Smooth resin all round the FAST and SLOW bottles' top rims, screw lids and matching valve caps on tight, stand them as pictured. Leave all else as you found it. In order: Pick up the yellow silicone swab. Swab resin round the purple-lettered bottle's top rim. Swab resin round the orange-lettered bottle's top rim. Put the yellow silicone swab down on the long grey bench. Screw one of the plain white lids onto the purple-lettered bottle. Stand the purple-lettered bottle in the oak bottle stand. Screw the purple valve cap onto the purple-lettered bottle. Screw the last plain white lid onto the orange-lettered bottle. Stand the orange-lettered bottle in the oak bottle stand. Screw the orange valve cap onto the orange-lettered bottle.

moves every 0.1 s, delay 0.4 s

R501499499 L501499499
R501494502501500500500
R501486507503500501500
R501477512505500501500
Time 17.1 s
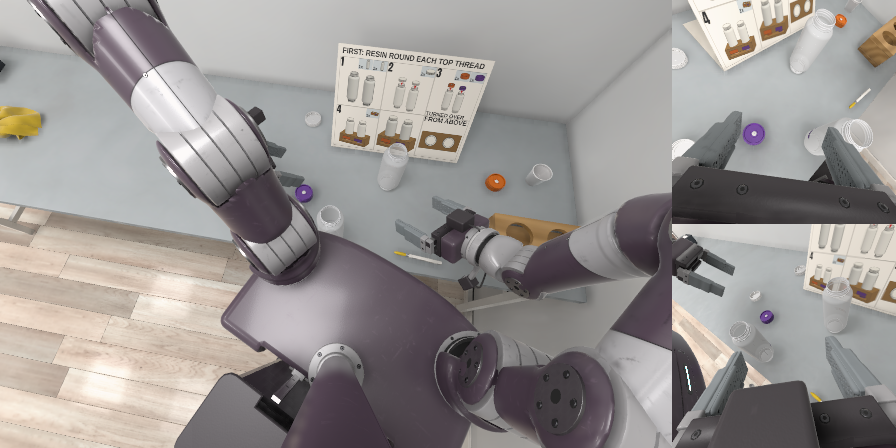C569 R540644312447555564581513557094e568544264 L472658346564573523548485413094e443548323 E533569

R501470516507500501500
R501474514506500501500
R500485508
hold
R501498500
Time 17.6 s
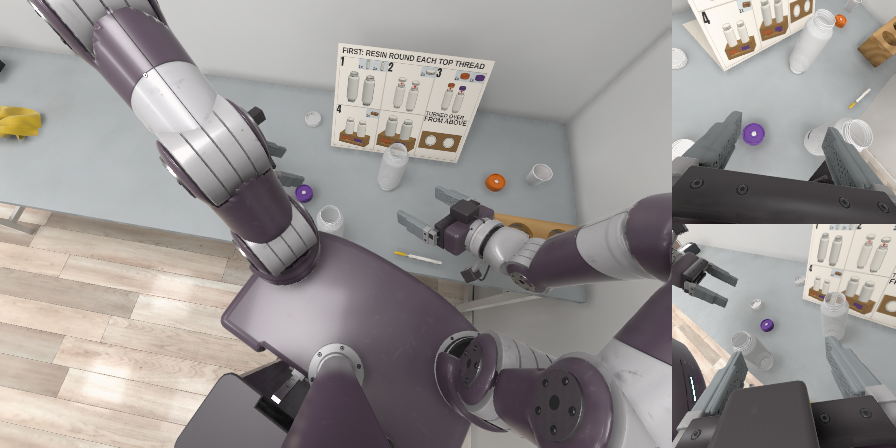C569 R541637316446551567581511557094e566542261 L472658346564573523547485413094e443548323 E533569

hold
hold
R501500499
hold
hold
R502500498
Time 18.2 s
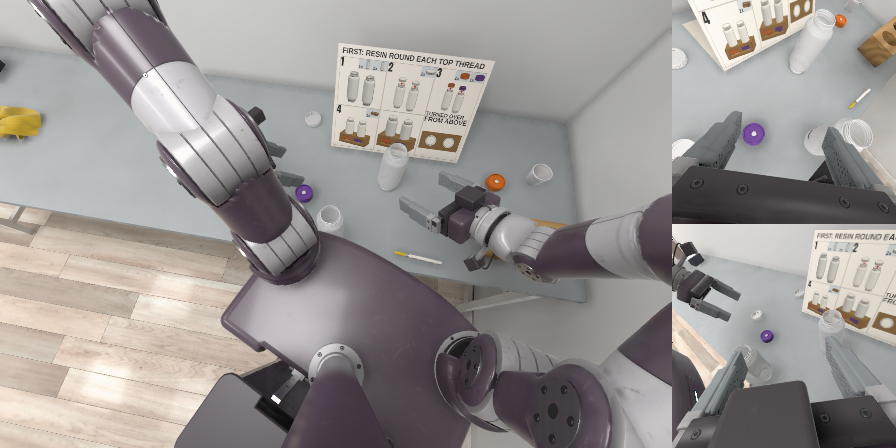C569 R540631319446548569581509558094e564539257 L472658346564573523547485413094e443548323 E533569

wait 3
B500500501
B497503510
B492508525
B486512541
B481516555
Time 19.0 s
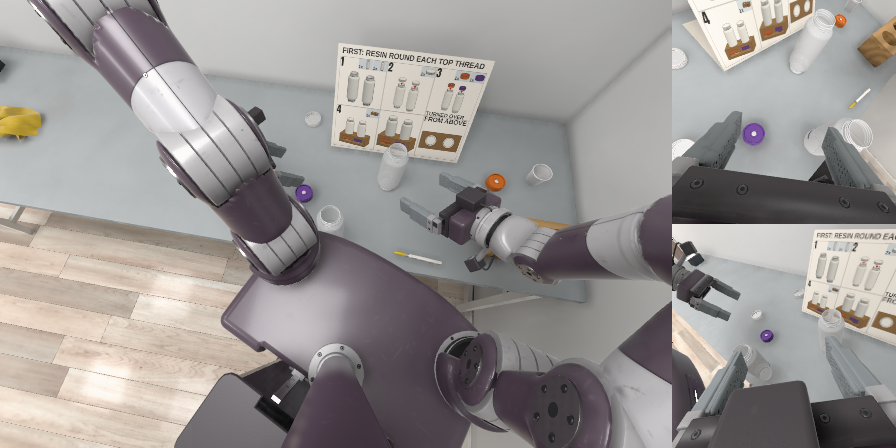C569 R541631319446548569581509557094e564539257 L472658346564573523547485413094e443548323 E533569

B478519564
B476520570
B476520570
B477519567
B481516557
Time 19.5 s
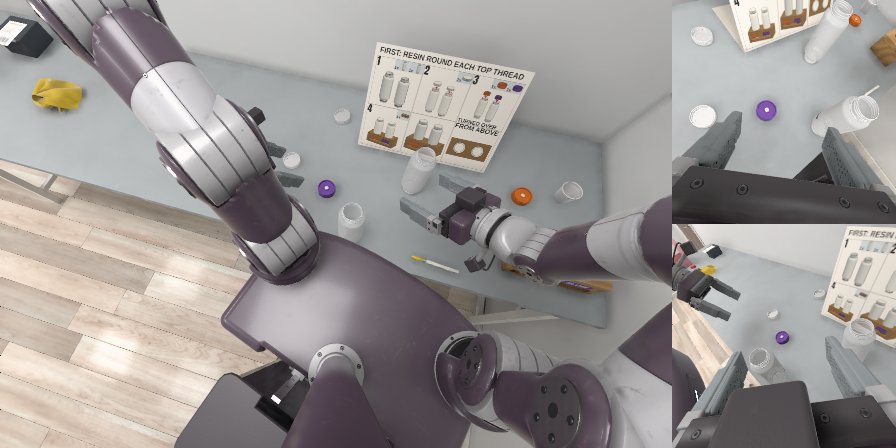C569 R540631318446548569581509558094e565539255 L472658346564573523548485413094e446548324 E533569

L502499499 B485513545
B490509530
hold
hold
R504500501
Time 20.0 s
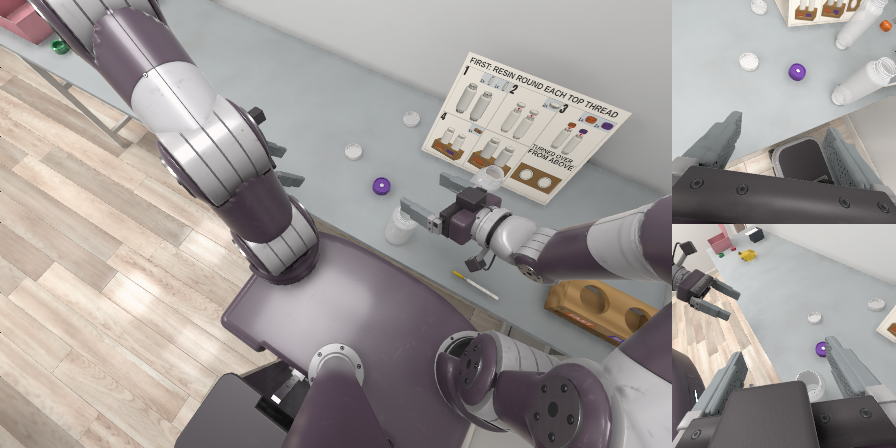C569 R541631319446548569581509557094e565539257 L473658346564573523547485413094e444548323 E533569

hold
hold
hold
hold
hold
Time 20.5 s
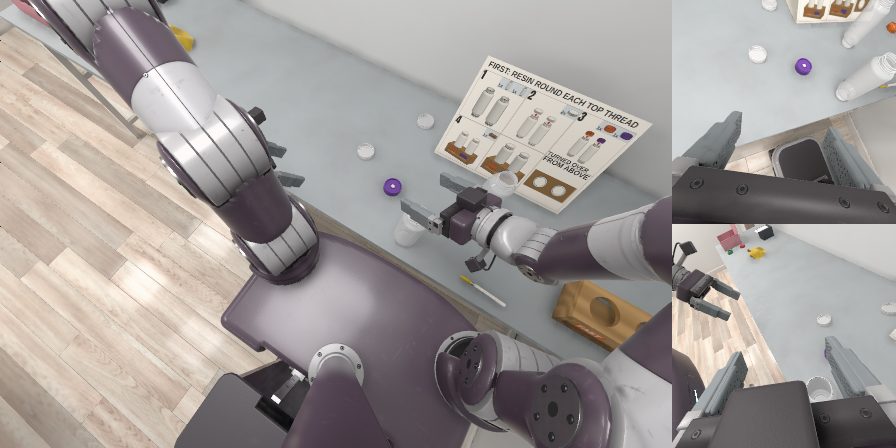C569 R541631319446548569581509557094e563539257 L472658346564573523548485413094e443548322 E533569

hold
hold
R501504499e500505500 L501504499e500505500
R500512499e500513500 L500512499e500513500
R500520499e500520501 L500520499e499521501
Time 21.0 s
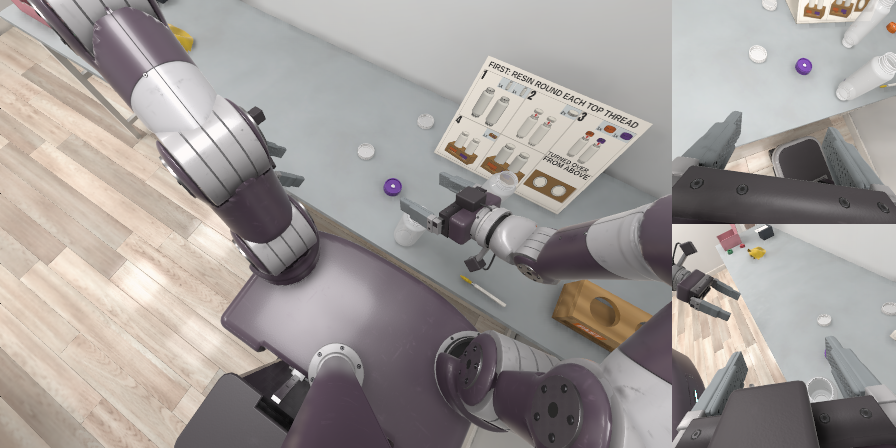C569 R541631319446548569581509557094e564539257 L472658346564573523547485413094e443548323 E533569

R501525500e502524504 L501525500e498525503
R501527500e502525505 L501526500e498526503
R501524499e501524502 L501524500e499524501
R501522499e500522499 L500522499e500522499
R501518499e498520495 L500517499e503519497
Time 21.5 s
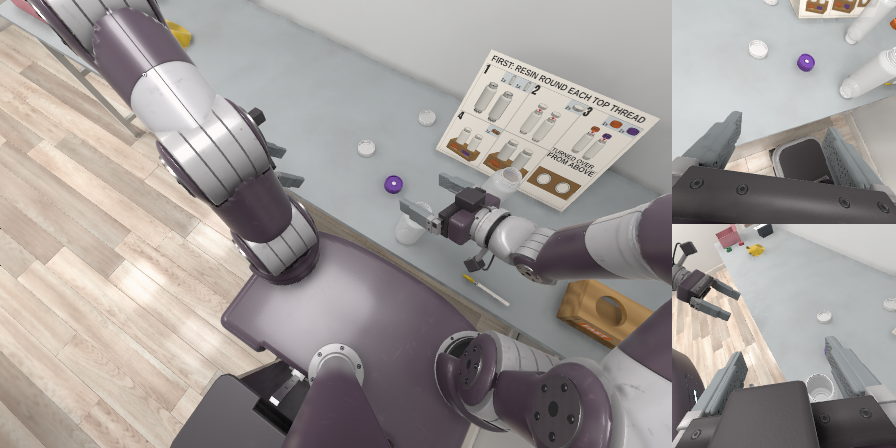C569 R541632319446548569581509558094e564538258 L472659346564573523547485413094e443547323 E533569

R500511499e497514493 L501510499e504512495
L501503499
hold
hold
hold
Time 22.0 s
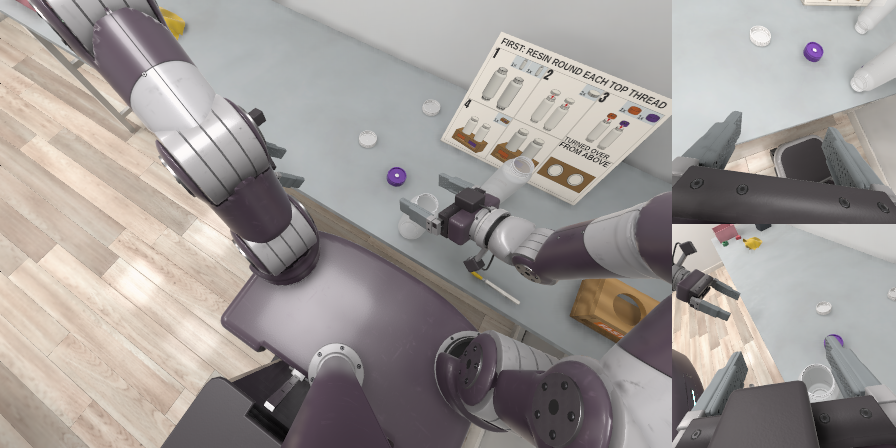C569 R541632319446548569581509558094e564538258 L472659347564573523548485413094e443548323 E533569

hold
E491500
E468499
E436497
E408496
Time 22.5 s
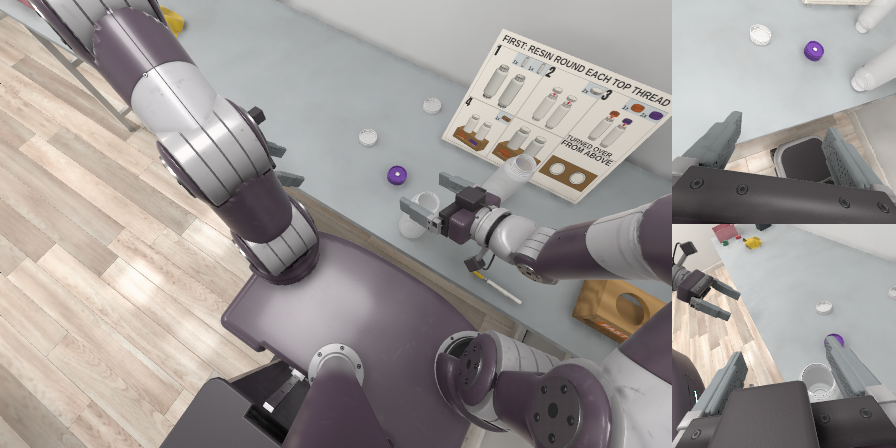C569 R541631319446548569581509557094e564539257 L472658346564573523548485413094e443548323 E533569

E397496
E408496
E438497
hold
hold
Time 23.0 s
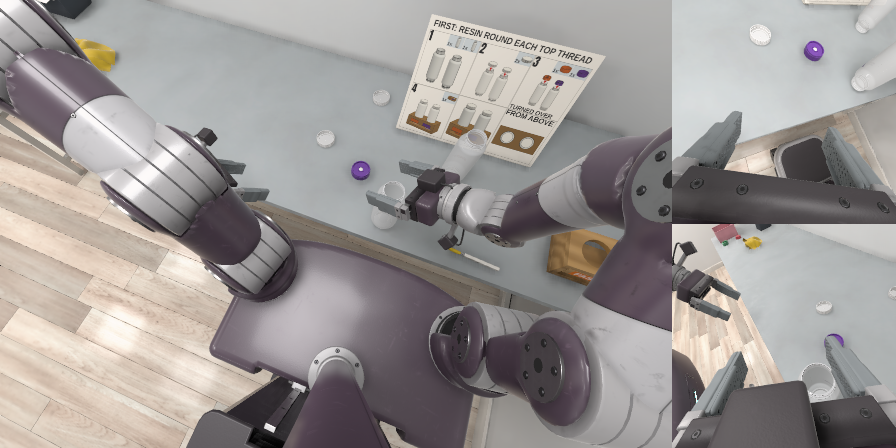C569 R523632326433548556568509573094e558539270 L450658339558573536564485425094e427548309 E521569

hold
hold
hold
hold
R507499506500506499492 L503499500500507504500
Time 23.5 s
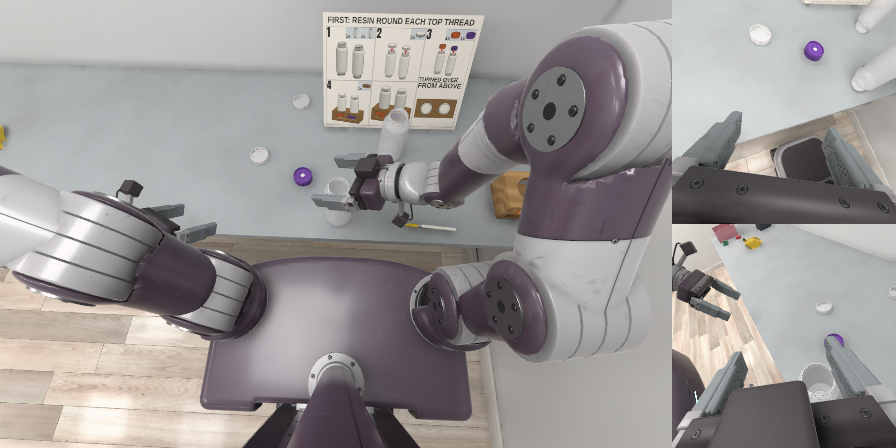C568 R493632328418548532541509591094e545539287 L420659317544573552585485449094e407548282 E502568

R514498514500514497483 L505500500500516508500
R525499523499524494500 L508500499501529513500
R536501529497534492492 L510500499501539518500
R546506529492540494500 L511500500501545521500
R553511524487543496492e500496486 L511500501502548521500
R556518516483544499500e499496497 L510500502503550520500
R557524508479545502492 L508499503504550520500
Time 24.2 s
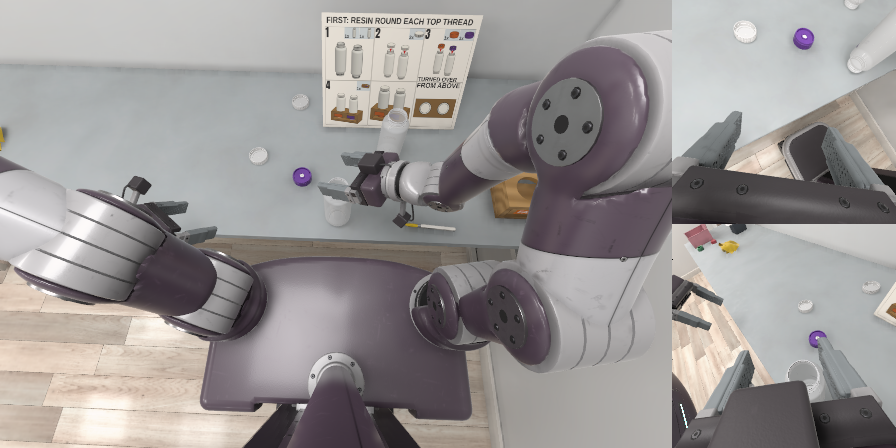C568 R498631334428552546557507582077e545538282 L421659317546578543573494432094e410547285 E502568

R557530500475544504500 L507499504504550519500
R555532494472542506491 L508498505505551518500
R553535488471540508500 L508497506505552517500
R551537483471539508496 L508497507506552516500
R549539478470539508500e515517536 L509496510508552515500e528495493
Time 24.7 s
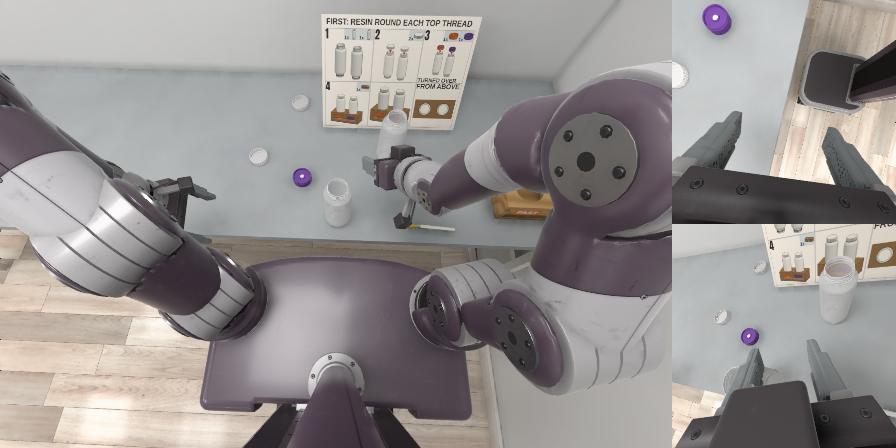C568 R524639345475570567597517518053e545537277 L426660318536593509492512401094e424542295 E502568

R545539475470540508500e521522537 L510495513510551515500
R541536474474542511500 L511494515514550514500
R535533474479544513500 L513493518516550513500
R526529477486545515500 L514493520517548514500
R519525481491544515500 L516492520517545514500
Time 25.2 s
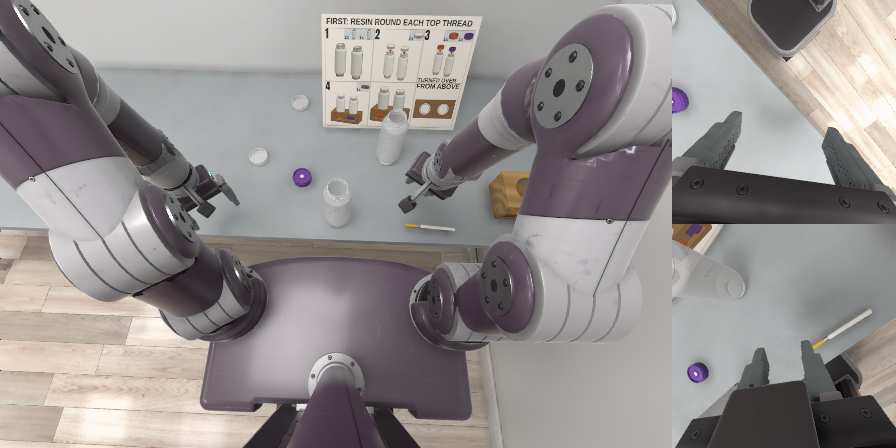C568 R549658339501595530578518440040e548540292 L430658322506600499412505453094e439538296 E502568

R510515488496530510500 L515494514513532510500
R504506494499513504500 L508497506508517507500e505504490
R501501498500504501500 L502498504504509505500e501498503
R499501499500503500500 L501499504503508505500e500498505
R500501499500503500500 L503499505503509505500e501500503
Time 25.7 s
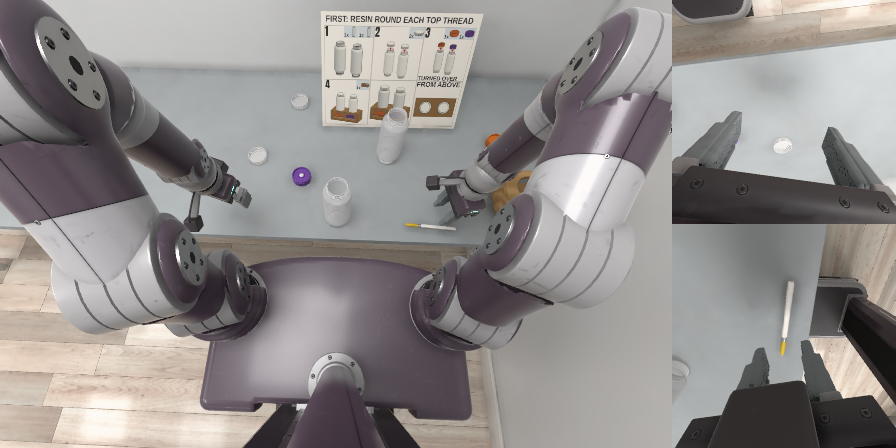C568 R565673327484599500510502401040e565551305 L436654332492595529409481537094e447536286 E502568

R501501498500503501500 L504498504504509504500e501500501
R502501498500503501500 L504497503504509504500e500500500
R501501498499503501500 L503497503504509504500e501501499
R501501498499503501500 L503497504503509504500
R500501499500503501500 L504497505504512505500
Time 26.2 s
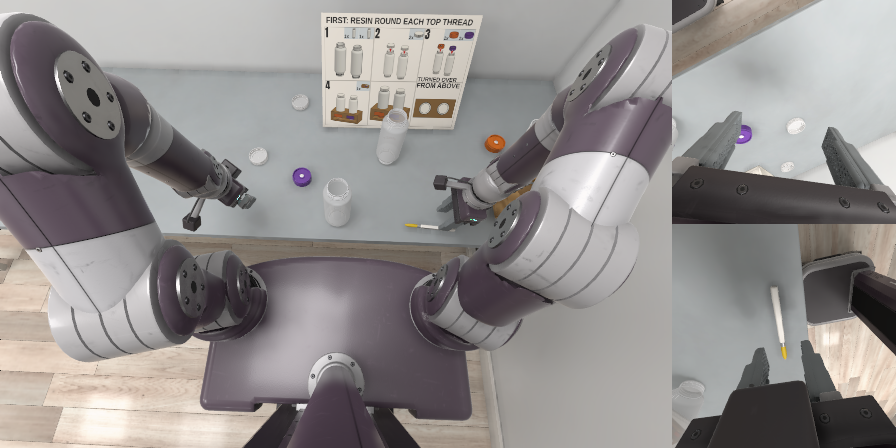C568 R567676326480598502495501400040e569554305 L439654335491591540423468555094e449537284 E502568

R500500499 L509495511509524511500
L516493517514538518500
L520491519516545522500
L522491519517547522500
L524491518518547521500e491510517
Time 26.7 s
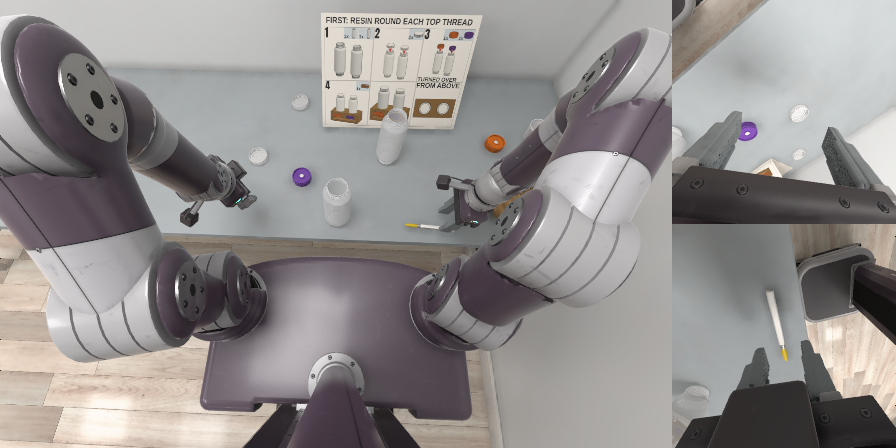C568 R567677326478597502490500400040e570555306 L441653337491588547435459564094e450538284 E502568

L525492517519546519500e486511524
L526493515520545517500e483513525
L528493512522545515500
L528494508523544513500
L528495505524544512500
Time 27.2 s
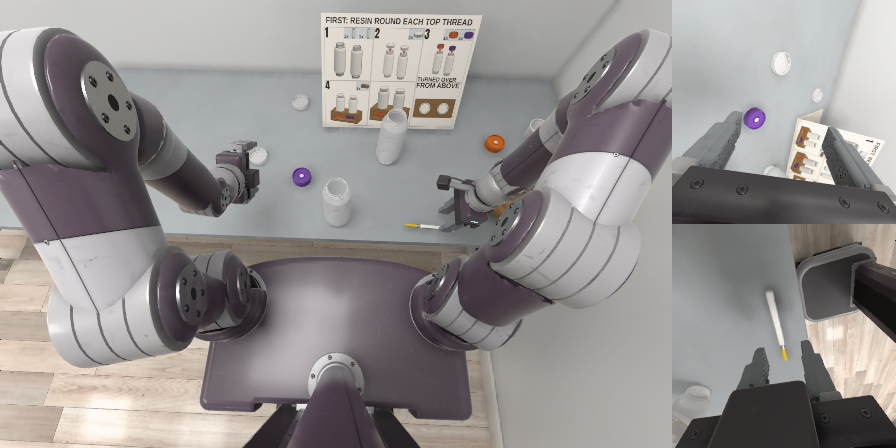C568 R567677326477597503489500401040e570555306 L451649347510570571515428568094e448542289 E502568

L527497502524543509500
L526498499525543507500
L524499496525543505500
L523500493525542504500
L522502490524542504500
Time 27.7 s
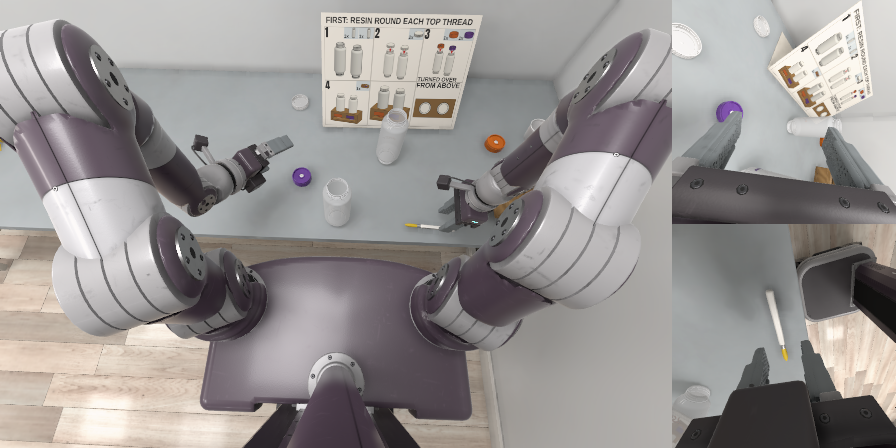C568 R567677326477597503489500401040e570555305 L466646353552549569567426501094e440549300 E502568

L520503488524542503500
L519504486523542502500
L517505485522541501500
L516506484521541500500
L514507483520541500500
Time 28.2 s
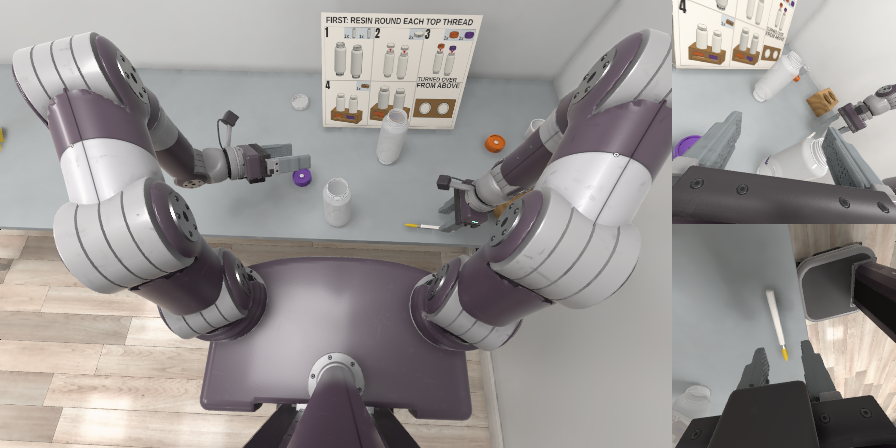C568 R567677325478597503489500401040e570555305 L479646351589533531544450426094e434561313 E502568

L512507484517538500500
L509506486514532500500
L506504490509521500500
L503502495505511500500
L500500497
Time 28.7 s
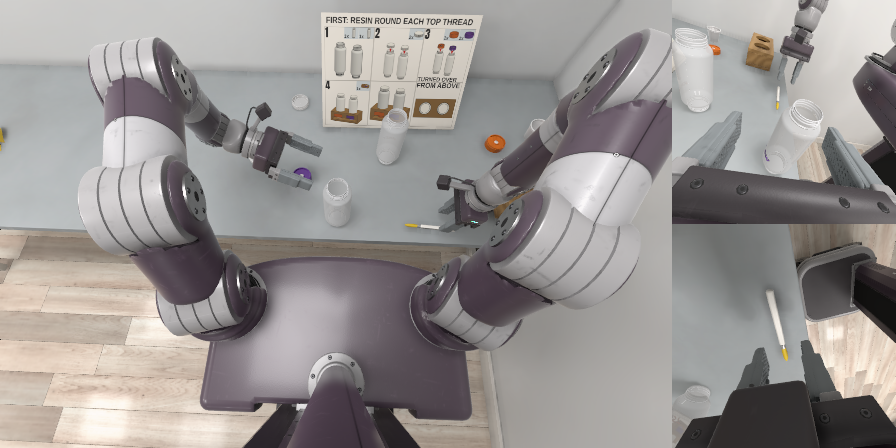C568 R567677325478597503489500401040e570555305 L488649343590533472475486404094e441570325 E502568

hold
hold
L500499499500500500500
hold
hold
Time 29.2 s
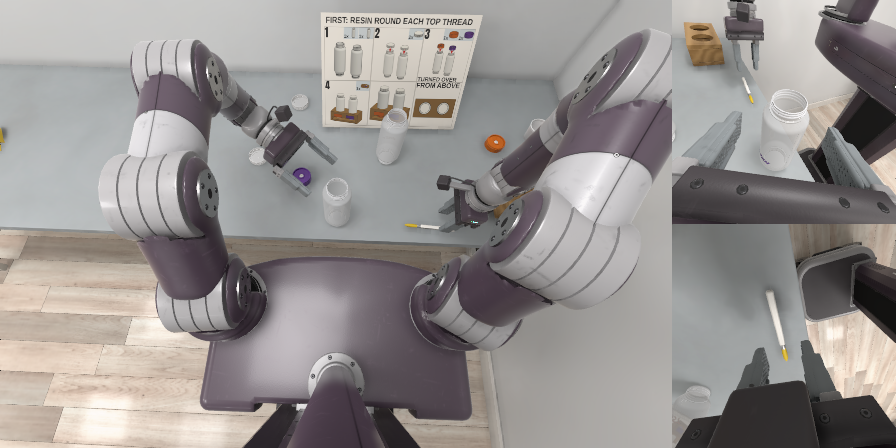C568 R567677325477597503489500401040e570555305 L491651339576539448443500418094e448573329 E502568

R499499499
R498499498
hold
L500499498
hold
hold
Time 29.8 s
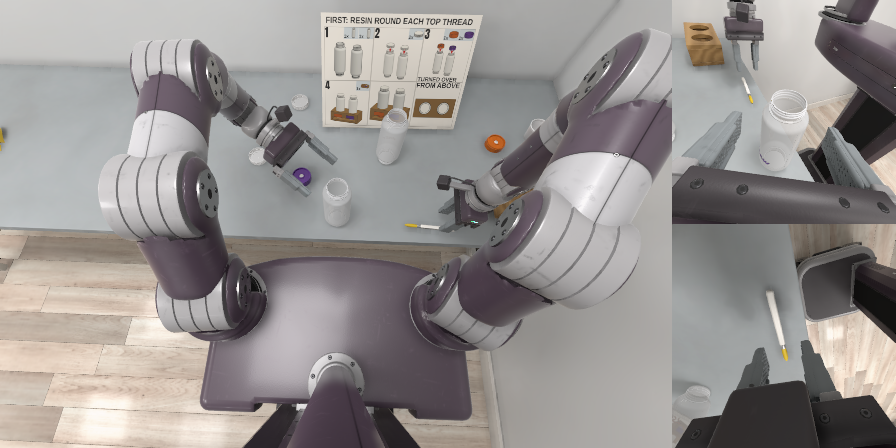C568 R567677325477597503489500401040e570555305 L491651339576539448443500418094e448573329 E502568

R499504500500500500497 L502504497498500497500
R498511502500500500487 L505511494496500494500
R497521504 L511520490493500490500
R496528505 L516526486492500488500
R495529503 L522525483493500490500
